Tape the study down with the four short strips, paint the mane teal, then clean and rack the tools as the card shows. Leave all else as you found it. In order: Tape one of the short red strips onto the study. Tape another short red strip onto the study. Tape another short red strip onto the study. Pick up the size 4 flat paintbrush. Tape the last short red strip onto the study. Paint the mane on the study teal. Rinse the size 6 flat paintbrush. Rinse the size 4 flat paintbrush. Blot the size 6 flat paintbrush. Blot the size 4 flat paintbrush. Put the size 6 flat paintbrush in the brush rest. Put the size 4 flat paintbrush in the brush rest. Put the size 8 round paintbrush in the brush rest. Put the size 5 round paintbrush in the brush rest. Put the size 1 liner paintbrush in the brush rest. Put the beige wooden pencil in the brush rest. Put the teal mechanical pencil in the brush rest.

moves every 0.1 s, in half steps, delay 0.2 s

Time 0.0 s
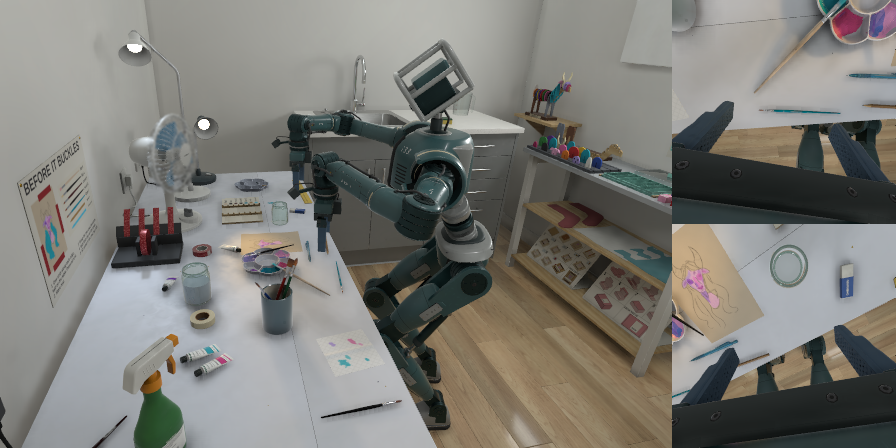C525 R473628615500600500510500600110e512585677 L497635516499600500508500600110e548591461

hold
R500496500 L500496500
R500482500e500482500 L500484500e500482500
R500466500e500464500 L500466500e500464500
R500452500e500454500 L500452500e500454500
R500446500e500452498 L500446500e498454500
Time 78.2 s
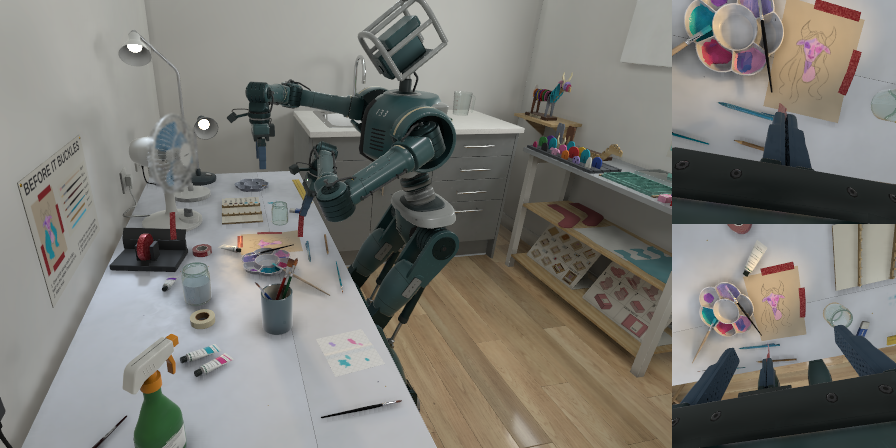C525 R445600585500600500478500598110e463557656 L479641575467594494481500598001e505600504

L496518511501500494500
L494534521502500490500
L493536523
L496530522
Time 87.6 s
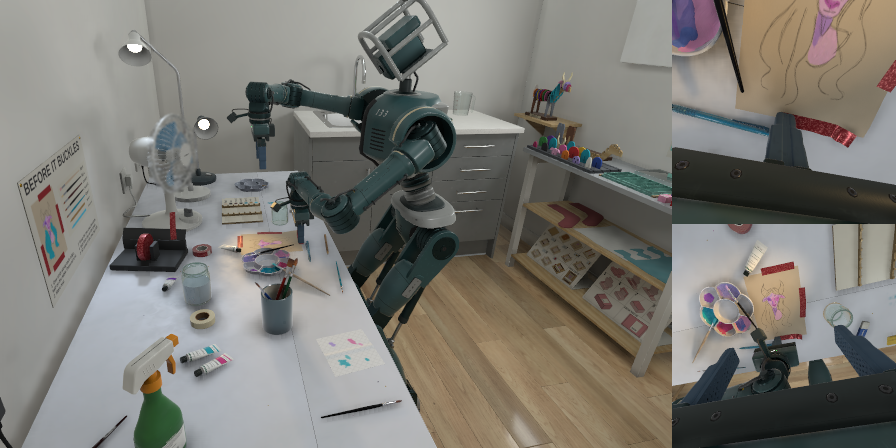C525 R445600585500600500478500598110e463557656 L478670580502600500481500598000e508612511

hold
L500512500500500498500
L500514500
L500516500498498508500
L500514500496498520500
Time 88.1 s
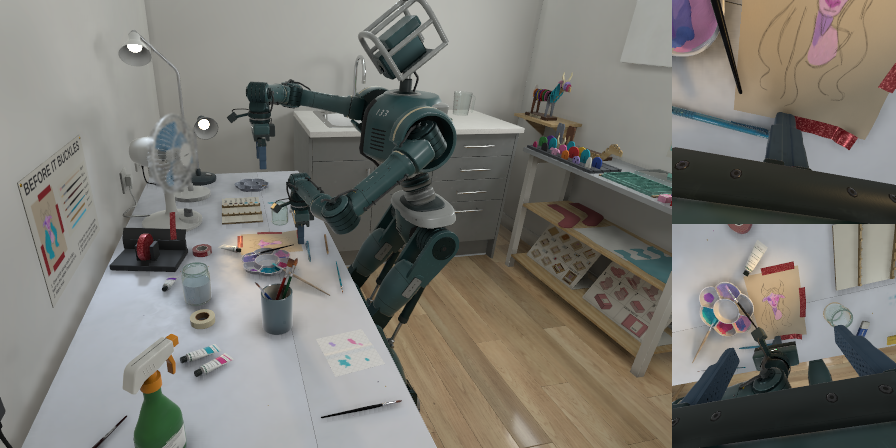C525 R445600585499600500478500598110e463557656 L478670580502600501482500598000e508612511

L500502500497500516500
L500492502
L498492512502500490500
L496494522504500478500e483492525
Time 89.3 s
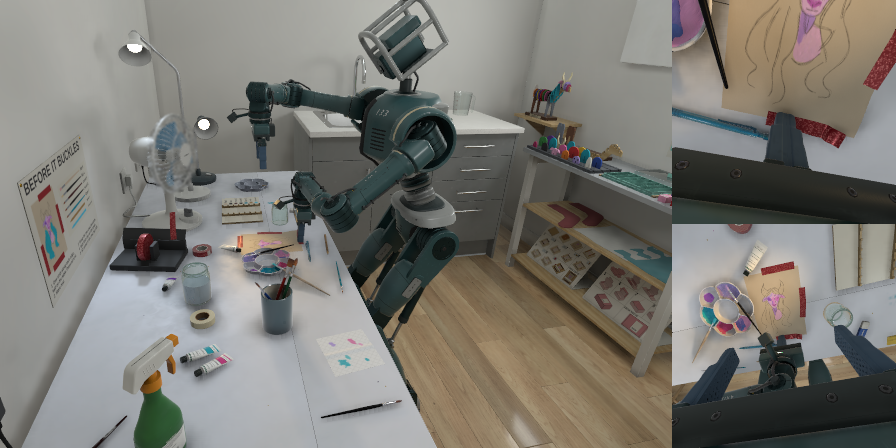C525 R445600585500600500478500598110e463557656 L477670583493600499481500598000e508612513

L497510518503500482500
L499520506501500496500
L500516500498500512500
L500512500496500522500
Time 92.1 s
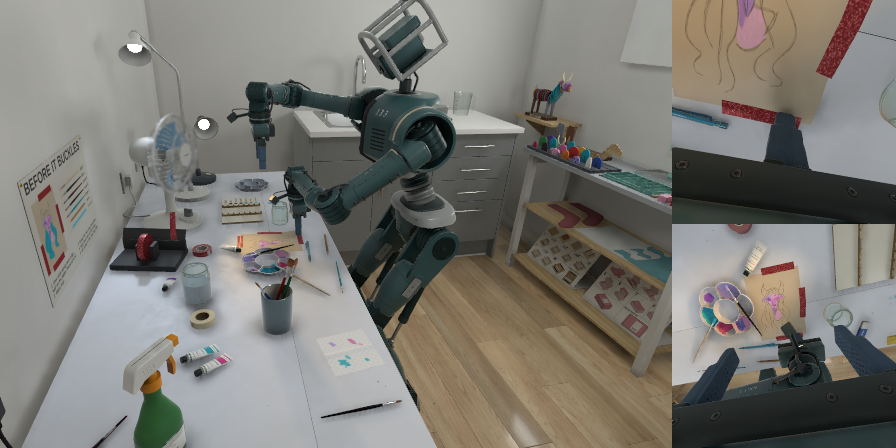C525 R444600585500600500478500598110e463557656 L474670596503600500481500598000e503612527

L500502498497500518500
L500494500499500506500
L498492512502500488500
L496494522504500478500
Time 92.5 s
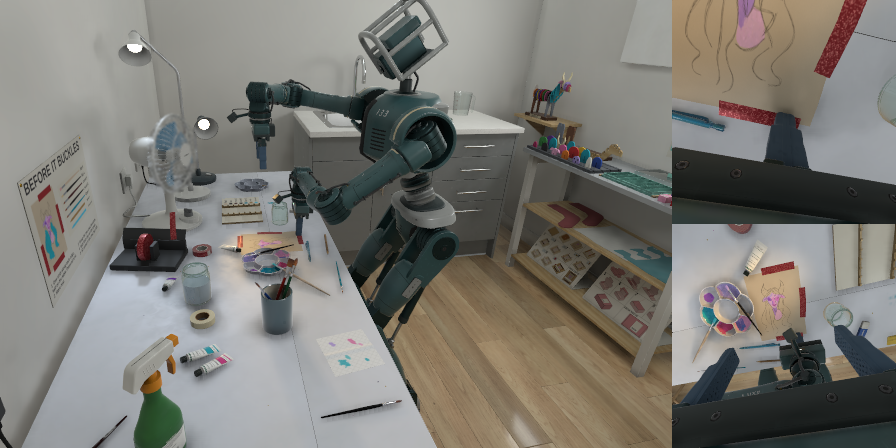C525 R445600585500600500478500598110e463557656 L475670596493600499481500598000e503612525

L497508518503500482500
L500520508501500496500
L502518500498500512500
L502516500496500522500
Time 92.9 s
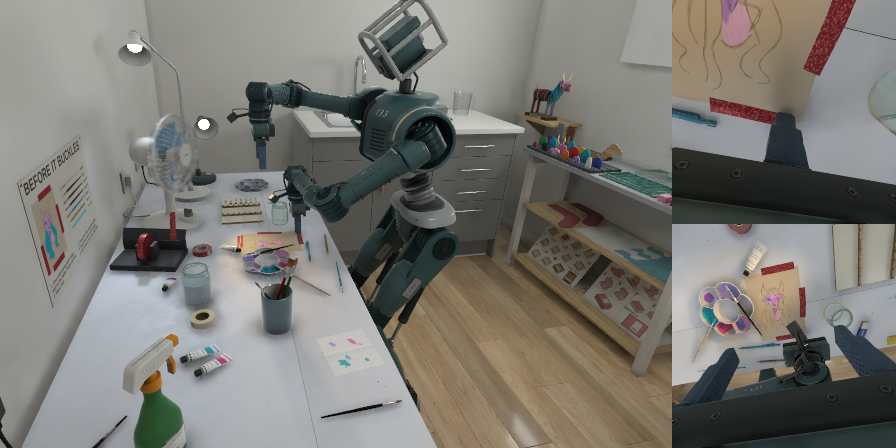C525 R445600585500600500478500598110e463557656 L474670599504600501481500598000e502612530

L502514500497500516500
hold
hold
R498500500500500500460 L502500500
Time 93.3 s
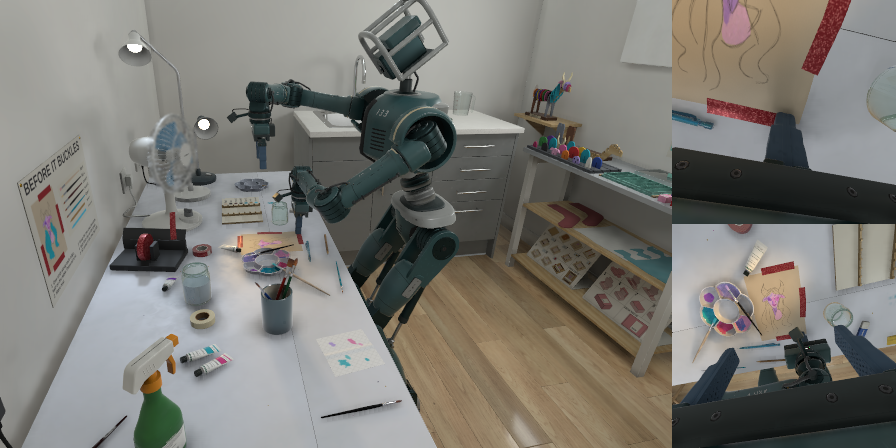C525 R445600585499600500478500598110e463557656 L474670599493600499481500598000e503612529

R498500500500500500460 L500480498500500498500
R500500500500500500460 L501452494501500494500
R502498500500500500460 L501432484502498490500
R500500500500500500460 L502436456502494492500e491472460
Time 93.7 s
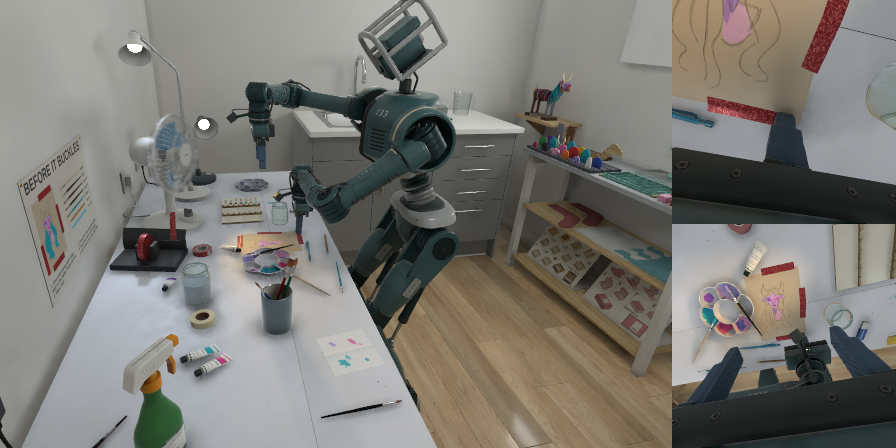C525 R444600585500600500478500598092e463557656 L474667599494600499481500598000e502611528

R500500500500500500460 L500446427498490500500
R500500500500500500460 L500454406495488505500
R500500500500500500460 L501456400495488507500
R500500500500500500464 L503458399497488507500
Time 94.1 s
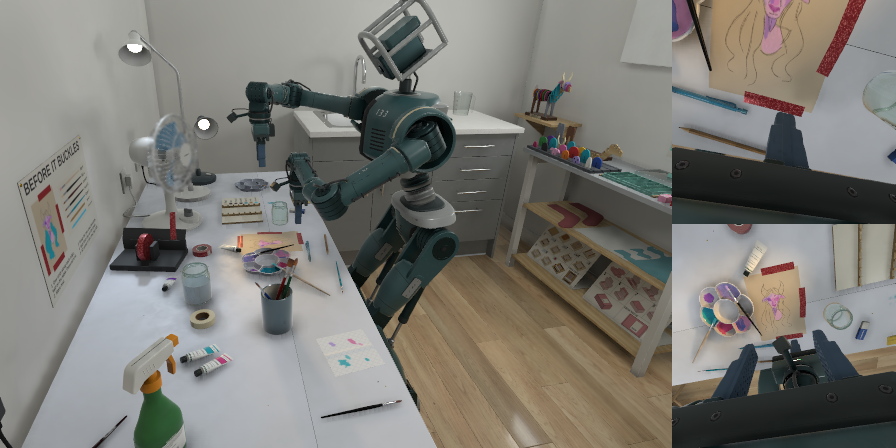C525 R445600585500600500478500598056e463557656 L474654588497600499476501597000e502606516

L501458398497486507500e530470416
L501458398495486507500e529448414
R502508498 L501458398495486507500e534446417
R521538486500492500500 L501460398497486507500e545458423
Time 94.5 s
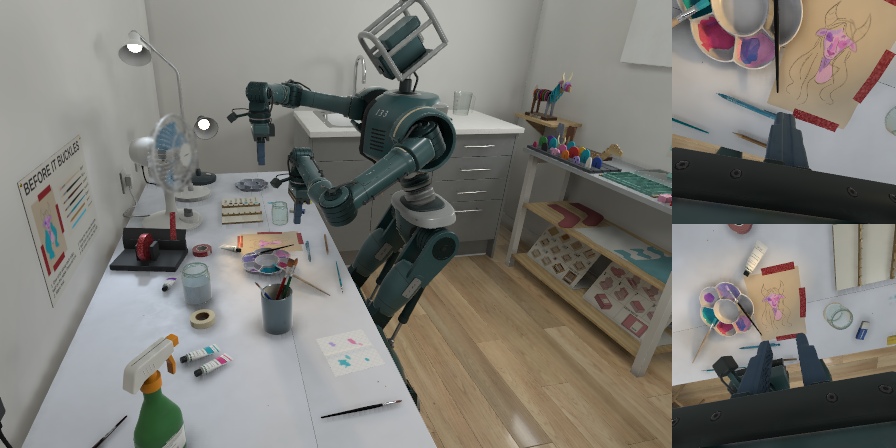C525 R445600585500600500478500598020e463557656 L474645566491600495467501594000e508599498

R541572469500486500500 L501460398497486507500e552466429
R550590461500484500500 L501458398497488507500
R552592461500484500500 L503458401497488507500
R552590463500482500500 L501458400496486509500
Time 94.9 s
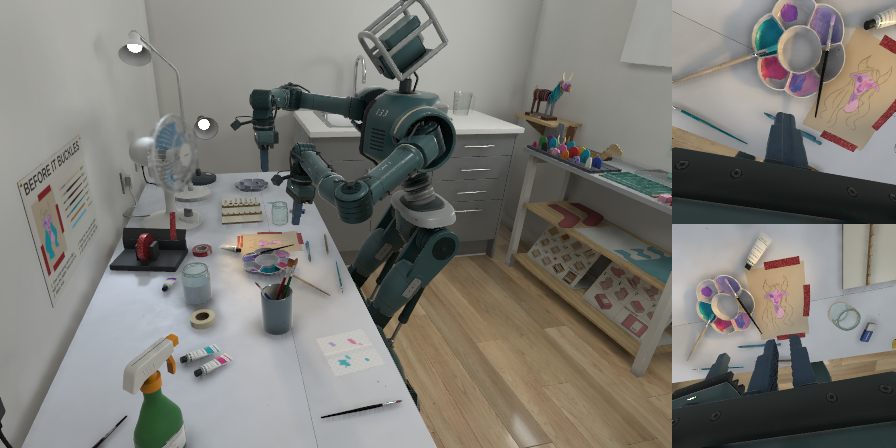C525 R450610581499600500472500596015e462563653 L475636545486599492457502590000e520590482

R552590463500482500500 L501458398496486509500
R550590463500482500500 L501458398497488507500
R550590461500482500500 L502460407497488507500
R550590461498482500500 L501476441
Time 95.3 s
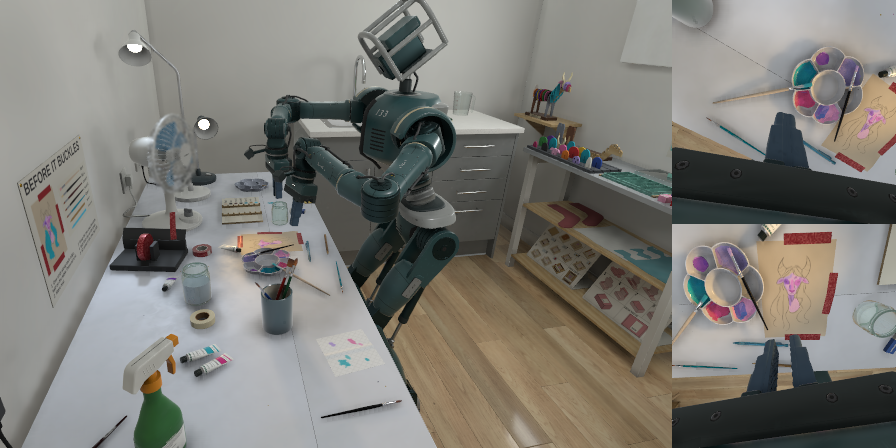C525 R461629573499600500460499591015e462572646 L475627523481597488449501586000e535584471

R548584464498484500500 L500492478
R528552479
R509518494
hold
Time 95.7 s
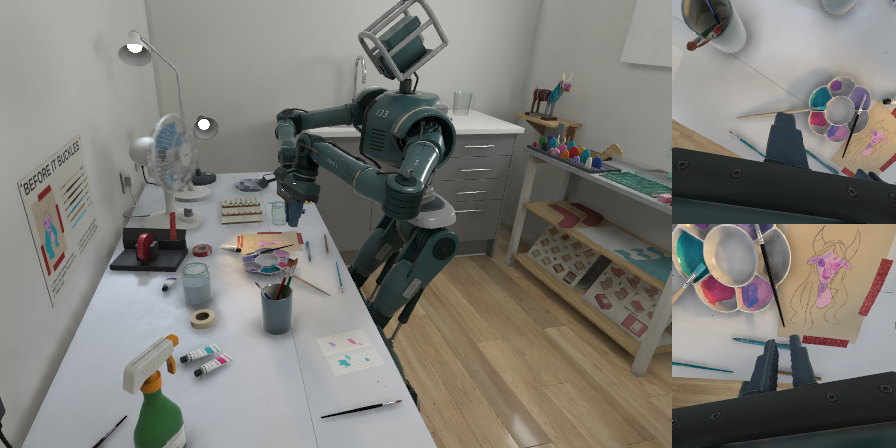C525 R471647565500600500449500586015e464581638 L475623513479597486445500584000e540581468

hold
R490522500
R482546499
R480556500
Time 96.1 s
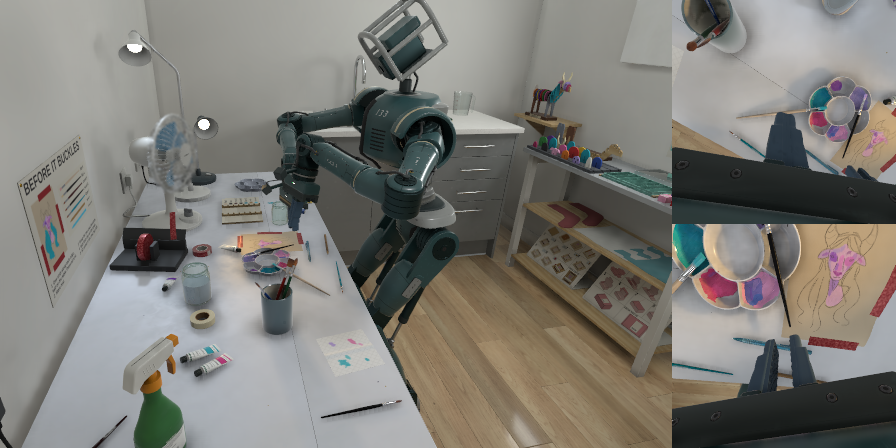C525 R471648565500600500449500586015e464582638 L475623513479597486445500584000e540581468

R484552501
R488542500
R496532499
R498526500
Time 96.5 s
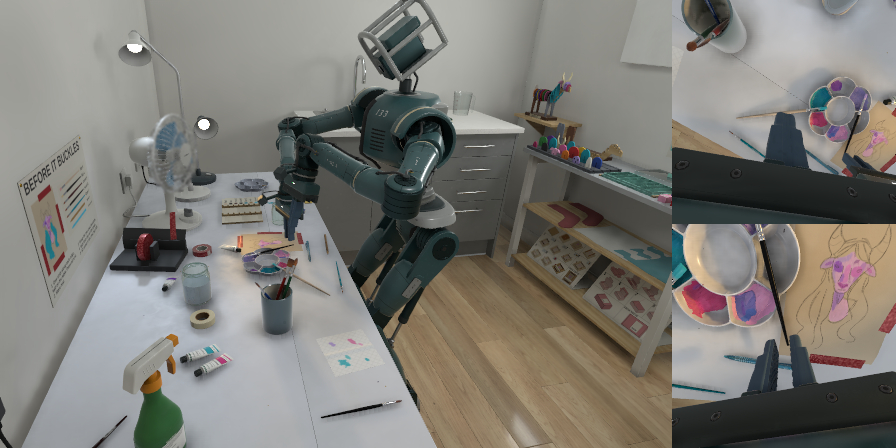C525 R467660565500600500449500586015e466587637 L475623513479597486445500584000e540581468

R500524500
R500514500
hold
R500500500
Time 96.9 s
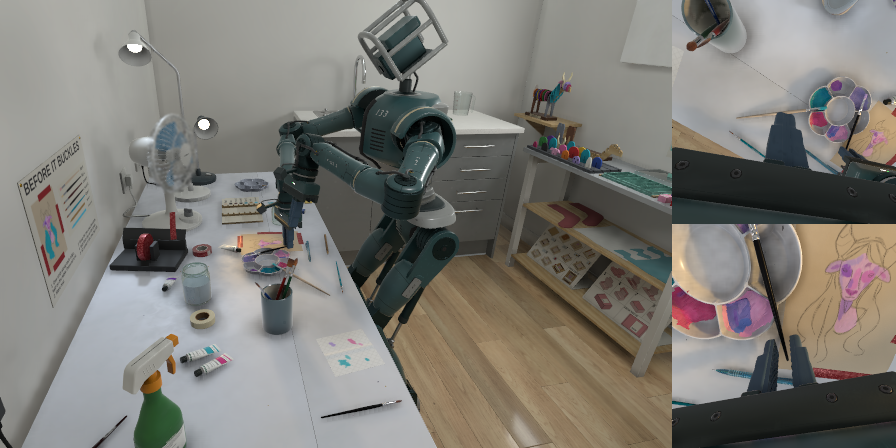C525 R467665565500600500449500586015e466590636 L475623513479597486445500584000e540581468

hold
R500500500500500500485
hold
hold
hold
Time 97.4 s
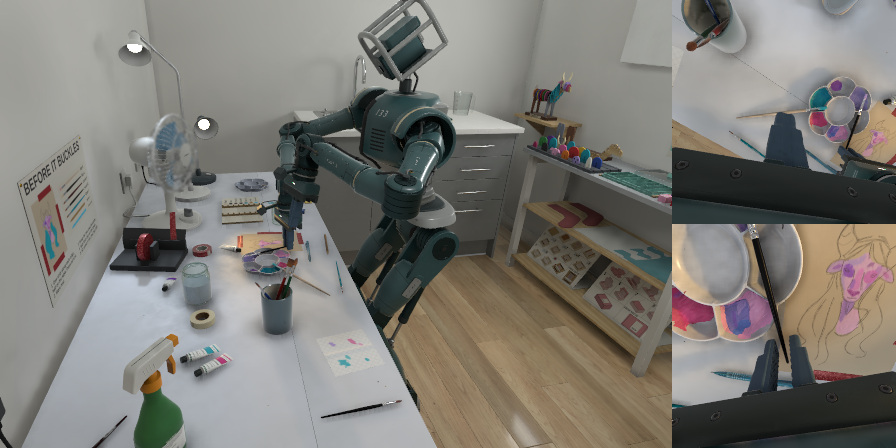C525 R467665565500600500449500586006e466590636 L475623513479597486445500584000e540581468

hold
hold
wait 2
R500476500
R500450500
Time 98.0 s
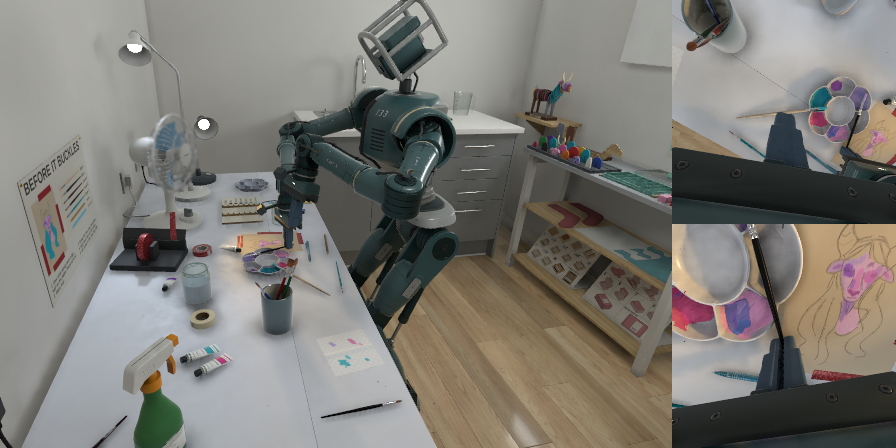C525 R467665565500600500449500586004e466590636 L475623513479597486445500584000e540581468

R498434500
R500426500
R500410502
R500396502
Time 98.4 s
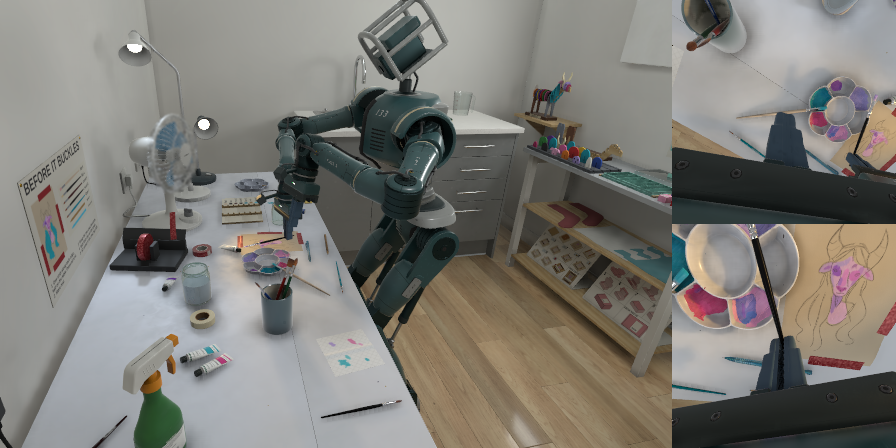C525 R467653565500600500449500586004e464583638 L475623513479597486445500584000e540581468

R500390500
R500398500
R500436500
R500476500
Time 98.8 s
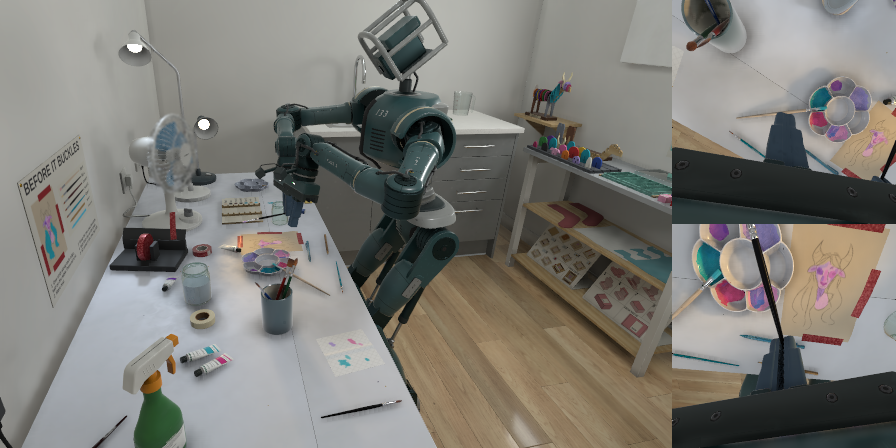C525 R467630565499600500449500586004e463572639 L475623513479597486445500584000e540581468

hold
hold
B500499500
B501496500
B503491500
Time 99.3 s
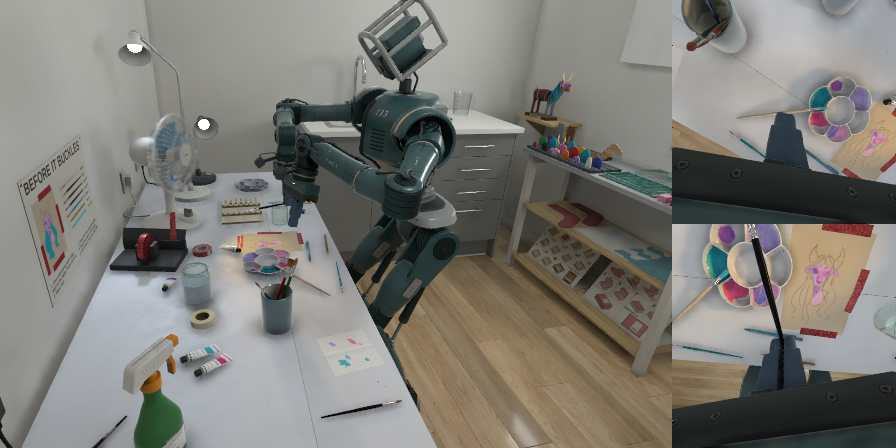C525 R467627565500600500449500586004e463570639 L475623513479597486445500584000e540581468

B504485500
B505480499
B507476499
B508473500
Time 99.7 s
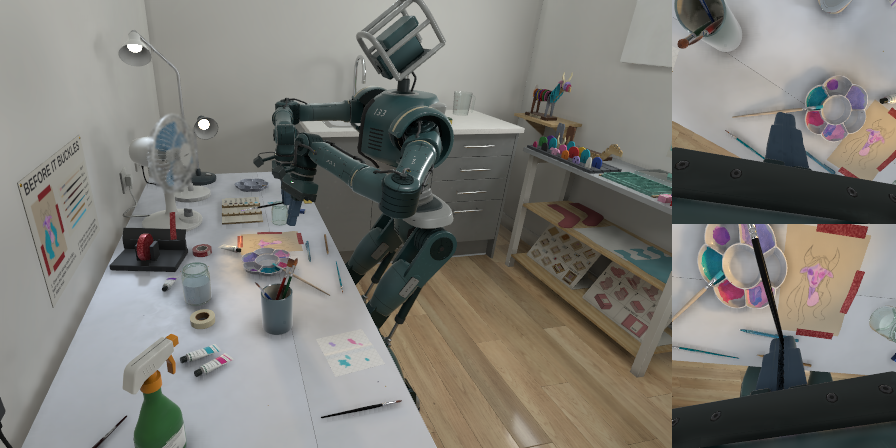C525 R465627569500600500449500586004e460570645 L473623517479597486445500584000e537581473

B509470500
B510467499
B511464499
B511462499
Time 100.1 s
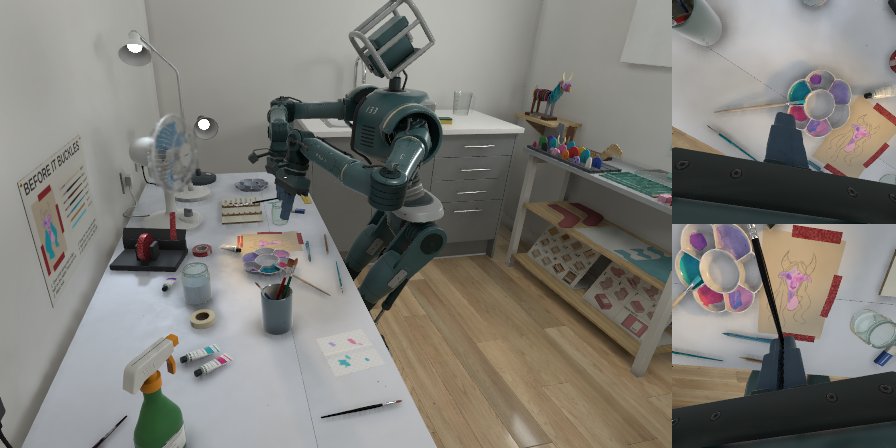C525 R459627580500600500449500586004e453570656 L467623528479597486446500584000e530581485

B511462500
B511462500
B511463499
B511464499
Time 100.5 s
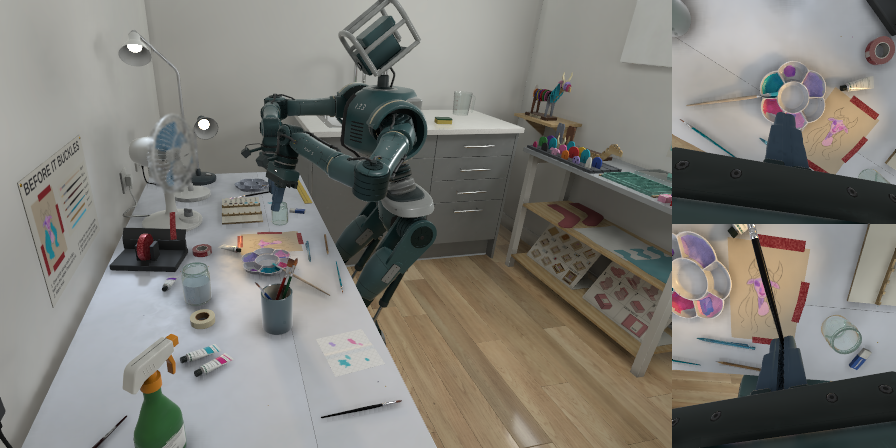C525 R450627595500600500449500586004e445570671 L458623542479597486446500584000e522581499

B510466499
B509468500
B508471500
B507474500
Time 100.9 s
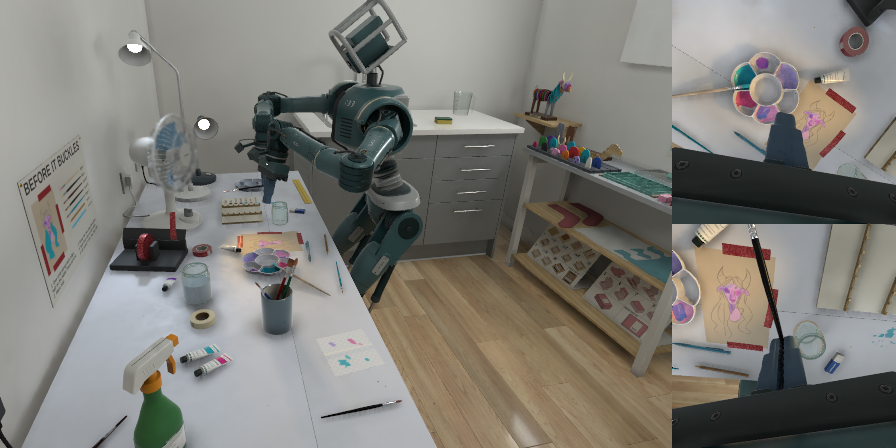C525 R442627608500600500449500586004e438570684 L450623556479597486446500584000e514581513

B506479499
B505484499
B504488500
B502493500
